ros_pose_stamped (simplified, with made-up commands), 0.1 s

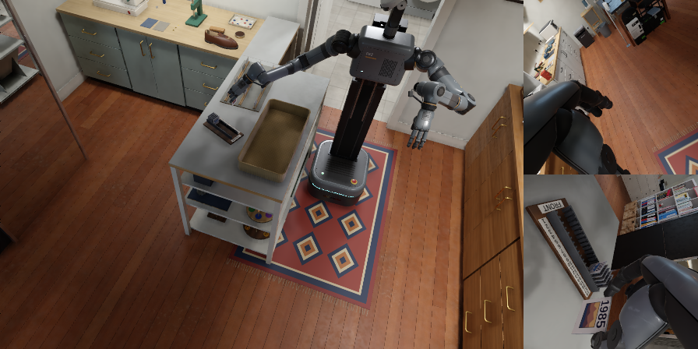R 341 -748 136, -18 -46 -87, 93 -37 0, 29, tips 16 15 124, 26 77 125, 6 44 70, -13 41 63. L 570 207 380, 0 0 -100, -100 0 0, 96, tips 17 13 122, 29 -106 123, 6 -107 125, -18 -107 121. Base. Camera 1910 -187 1583, -59 -13 -79, -29 96 6
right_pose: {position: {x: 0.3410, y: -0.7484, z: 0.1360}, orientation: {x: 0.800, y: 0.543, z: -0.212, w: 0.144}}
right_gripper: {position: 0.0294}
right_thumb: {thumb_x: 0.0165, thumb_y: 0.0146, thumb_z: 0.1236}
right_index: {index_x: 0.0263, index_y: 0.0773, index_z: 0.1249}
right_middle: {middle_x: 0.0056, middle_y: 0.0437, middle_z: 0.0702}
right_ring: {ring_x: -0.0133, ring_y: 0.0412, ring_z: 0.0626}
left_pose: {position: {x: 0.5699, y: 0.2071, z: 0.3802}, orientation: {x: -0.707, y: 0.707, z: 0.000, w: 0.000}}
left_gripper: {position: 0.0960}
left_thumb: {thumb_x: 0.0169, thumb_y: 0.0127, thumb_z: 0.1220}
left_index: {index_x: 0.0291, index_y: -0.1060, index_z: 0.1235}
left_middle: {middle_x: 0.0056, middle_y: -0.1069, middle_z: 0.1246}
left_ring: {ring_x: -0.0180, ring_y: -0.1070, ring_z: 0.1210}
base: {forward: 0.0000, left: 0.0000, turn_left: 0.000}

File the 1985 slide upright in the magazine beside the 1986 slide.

right_pose: {position: {x: 0.3908, y: -0.7688, z: 0.1370}, orientation: {x: 0.814, y: 0.519, z: -0.224, w: 0.133}}
right_gripper: {position: 0.0145}
right_thumb: {thumb_x: 0.0168, thumb_y: 0.0174, thumb_z: 0.1234}
right_index: {index_x: 0.0264, index_y: 0.0751, index_z: 0.1246}
right_middle: {middle_x: 0.0056, middle_y: 0.0437, middle_z: 0.0701}
right_ring: {ring_x: -0.0132, ring_y: 0.0413, ring_z: 0.0626}
left_pose: {position: {x: 0.5704, y: 0.2073, z: 0.3798}, orientation: {x: -0.707, y: 0.707, z: 0.001, w: -0.001}}
